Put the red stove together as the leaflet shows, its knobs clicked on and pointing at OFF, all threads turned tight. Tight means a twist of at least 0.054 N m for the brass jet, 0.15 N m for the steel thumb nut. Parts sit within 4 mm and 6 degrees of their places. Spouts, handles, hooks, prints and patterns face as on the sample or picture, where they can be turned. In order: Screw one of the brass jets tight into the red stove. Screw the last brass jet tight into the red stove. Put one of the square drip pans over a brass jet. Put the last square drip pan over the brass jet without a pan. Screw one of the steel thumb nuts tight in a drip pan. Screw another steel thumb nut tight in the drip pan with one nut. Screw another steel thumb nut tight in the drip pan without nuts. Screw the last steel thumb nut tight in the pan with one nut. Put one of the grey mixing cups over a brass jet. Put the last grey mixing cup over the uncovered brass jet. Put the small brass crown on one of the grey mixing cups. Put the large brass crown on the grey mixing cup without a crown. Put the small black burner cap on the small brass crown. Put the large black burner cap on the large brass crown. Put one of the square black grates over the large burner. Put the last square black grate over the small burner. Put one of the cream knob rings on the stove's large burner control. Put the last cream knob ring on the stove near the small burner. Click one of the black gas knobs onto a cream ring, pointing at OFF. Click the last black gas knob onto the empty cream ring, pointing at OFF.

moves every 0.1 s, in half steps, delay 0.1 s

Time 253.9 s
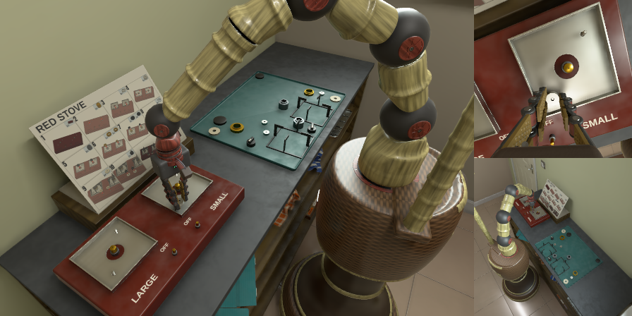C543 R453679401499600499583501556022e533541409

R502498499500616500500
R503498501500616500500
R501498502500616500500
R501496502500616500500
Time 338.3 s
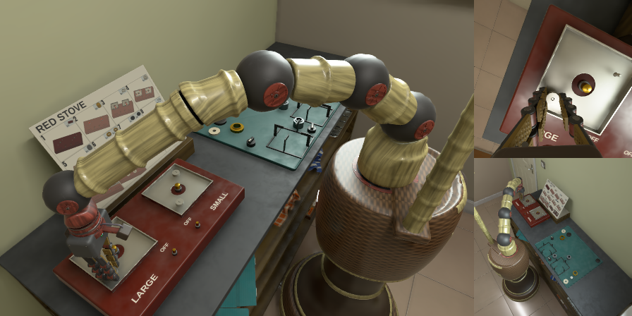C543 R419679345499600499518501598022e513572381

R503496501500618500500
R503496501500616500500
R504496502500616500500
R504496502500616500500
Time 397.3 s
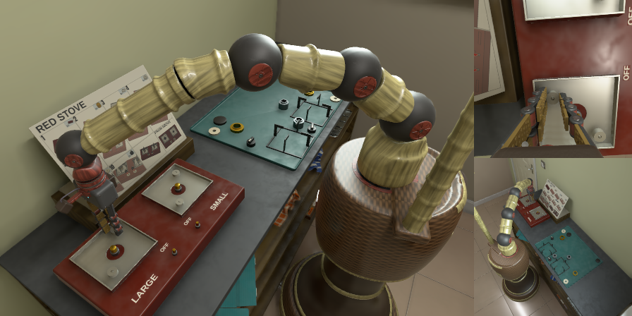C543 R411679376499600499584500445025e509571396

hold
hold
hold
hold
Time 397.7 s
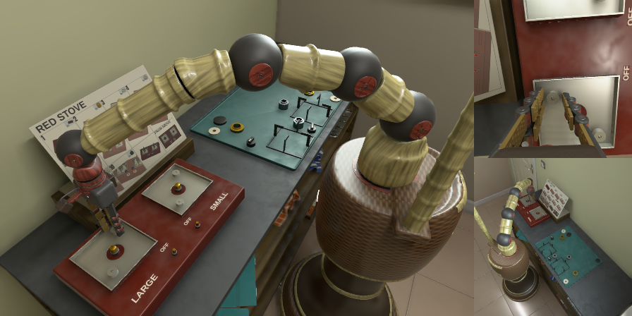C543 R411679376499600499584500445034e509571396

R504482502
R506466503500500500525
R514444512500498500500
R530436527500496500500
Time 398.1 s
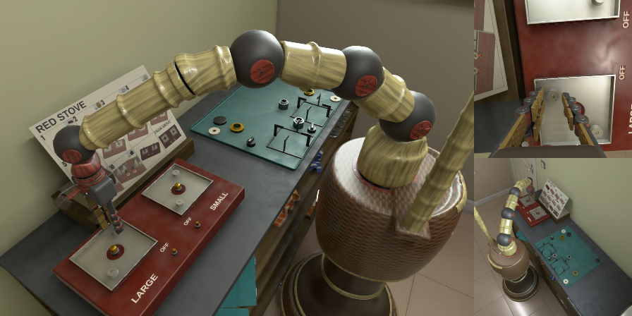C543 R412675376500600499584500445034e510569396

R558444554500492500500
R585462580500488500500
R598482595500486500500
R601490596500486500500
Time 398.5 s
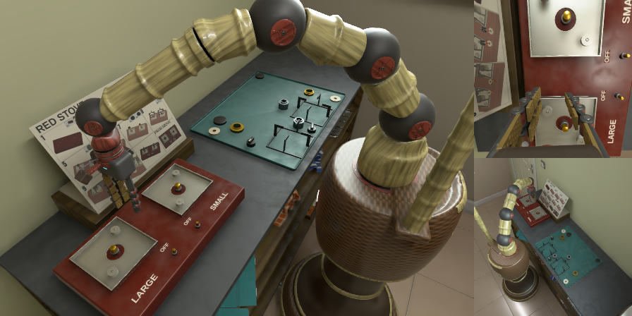C543 R425666389499600499587501451049e519554402

R601498596501488497500
R600498594501488497500
R598498595501486497500
R599496597502486499500
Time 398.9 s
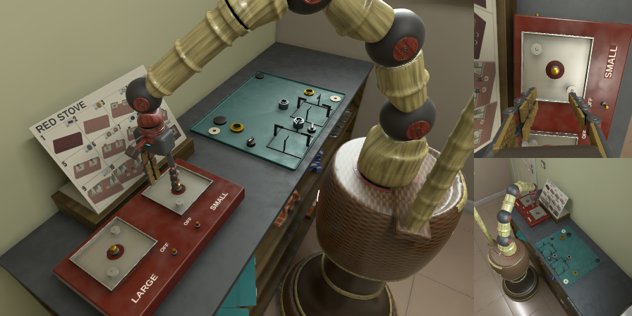C543 R445666409498600499591501459059e533539412

R601498596502488499500
R601500596501488497500
R598500595501488497500
R598500595502486499500
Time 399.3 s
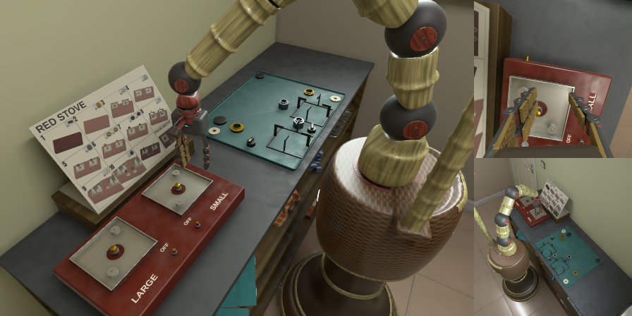C543 R466666429498600499595501468059e547530421

R600502594502486499500
R599502597501488497500
R599504597502488496500
R597504598503486498500
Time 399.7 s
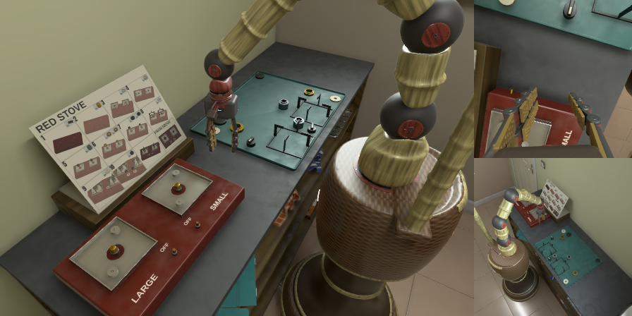C543 R487667449499600499597501477059e559525428

R598504595502486499500
R598502595502488499500
R599502597502488499500
R597502598502486499500
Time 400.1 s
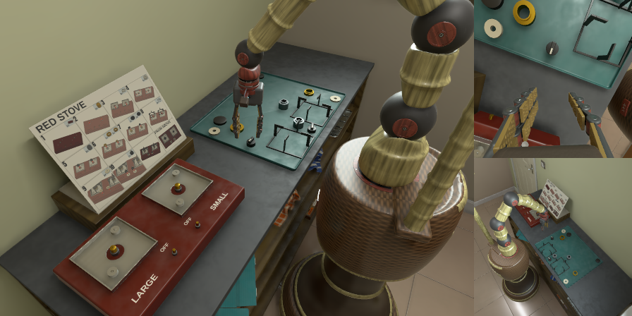C543 R507668469498600499599502486059e570522435

R599504597502486496500
R598504595502488496500
R598504595502488499500
R598504595502486499500
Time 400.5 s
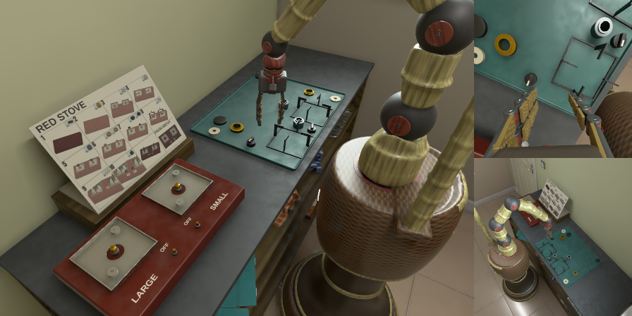C543 R527669489498600499600502496059e578521441

R599504597503486498500
R596504596502488496500
R590510589502488496500
R579516579503490498500
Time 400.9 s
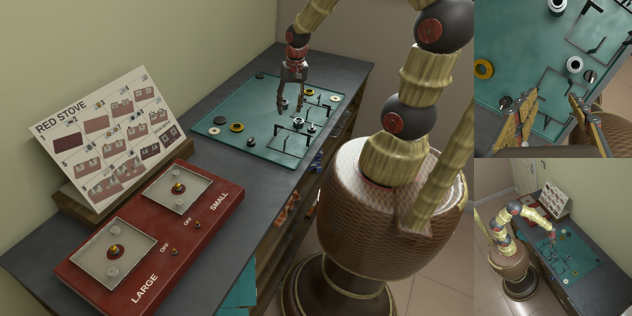C543 R548671509498600499600502505059e584522450

R562526561503492498500
R543530542502494499500
R522526522502494499500
R508518509
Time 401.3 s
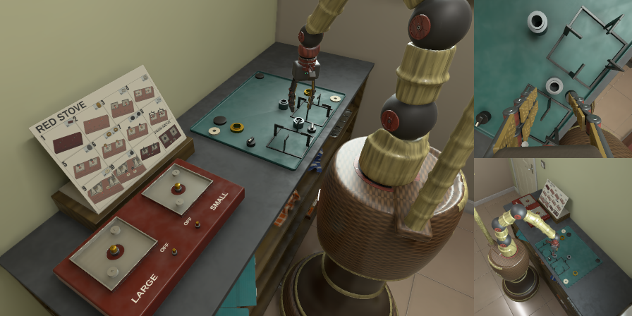C543 R560677521498600500599502511059e587526459

R501508502
hold
R502496499
hold
hold
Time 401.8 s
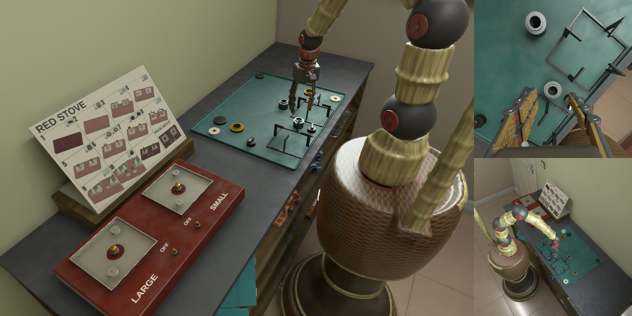C543 R560679522499600500599501512059e587528462

hold
hold
R499498494
hold
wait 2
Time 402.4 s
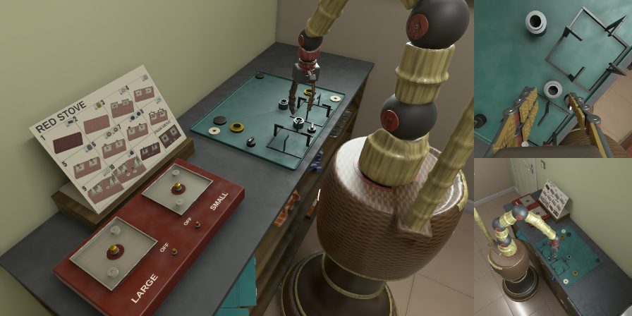C543 R560679521499600500599501512059e587528462

R501508497
R501520497
R501534497
R500540500
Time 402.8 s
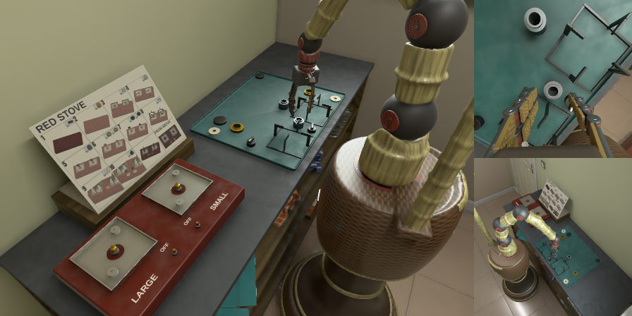C543 R560682521499600500599501512059e586529463

R502544499
R501542497
R501534495
R501524497
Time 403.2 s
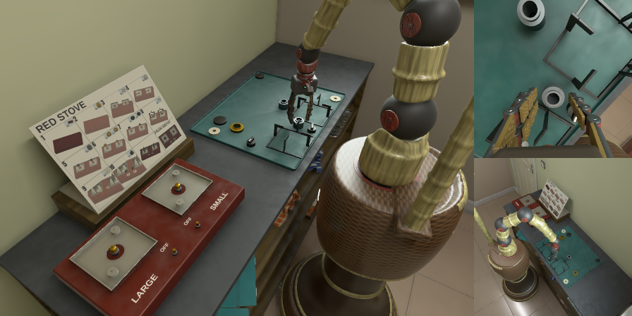C543 R560692521499600500599501512059e583534469

R502514499
R502508499
hold
hold
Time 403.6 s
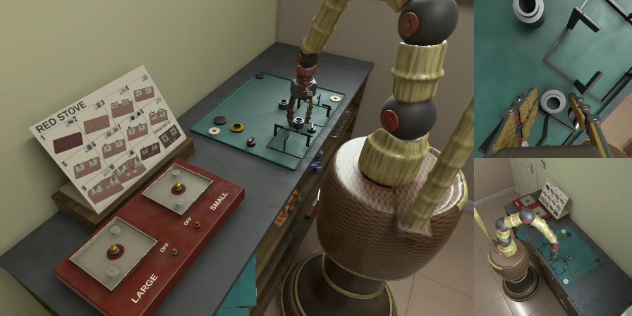C543 R560696522499600500599501512059e582536472

R501498497500500500478
hold
hold
hold
R502496496
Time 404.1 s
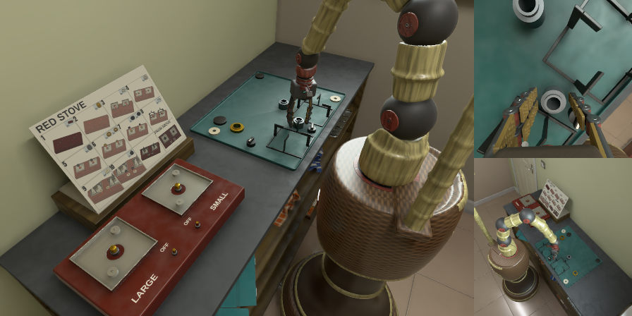C543 R559696522499600500599501512059e582537472

hold
hold
hold
hold
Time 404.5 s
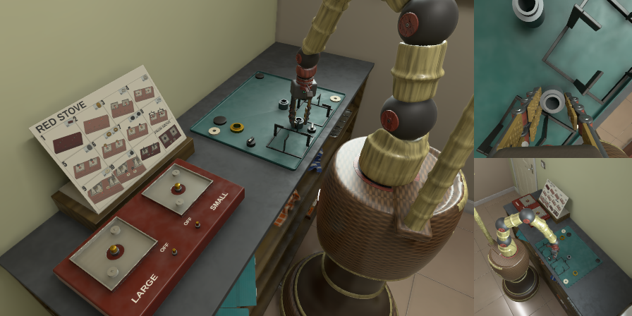C543 R560696521499600500599501512042e582537472

R502496499502500499494
hold
R501496497500500500500
hold
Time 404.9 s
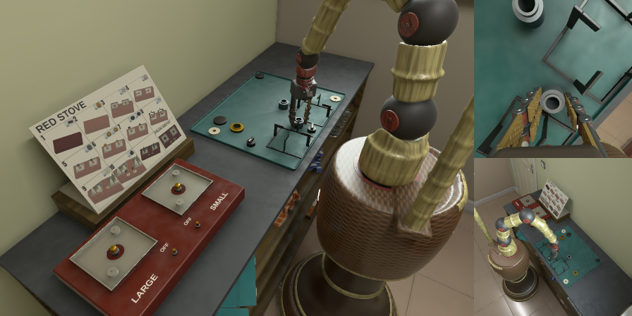C543 R560696522500600501599500512041e582537472

hold
hold
hold
R501482497
R501466497
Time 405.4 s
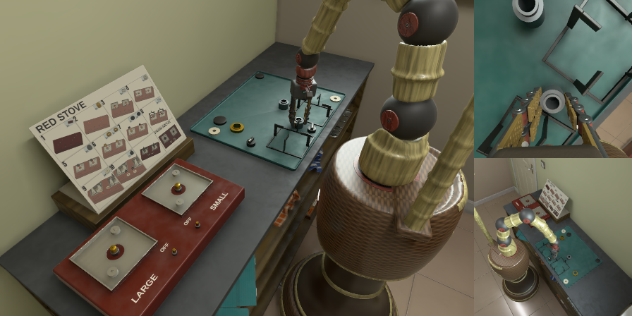C543 R560696521499600500599501512041e582537472

R502440499
R500422496
R489400486
R473396470
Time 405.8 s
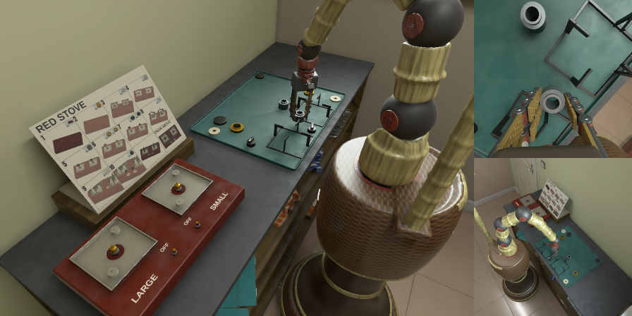C543 R559685521499600501599501512041e585530465

R444420445
R419454422
R406480412
R404488408
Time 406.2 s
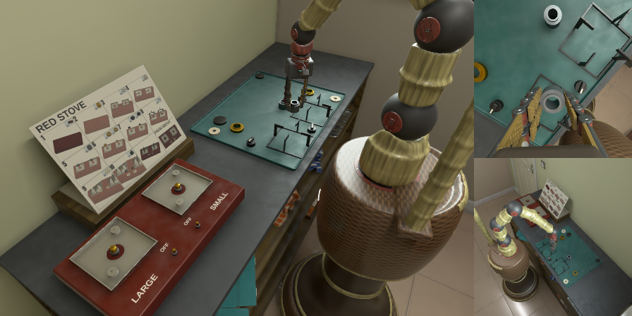C543 R549669511500600501599500512041e586522450

R406492407
R407492406
R407492406
R406490407
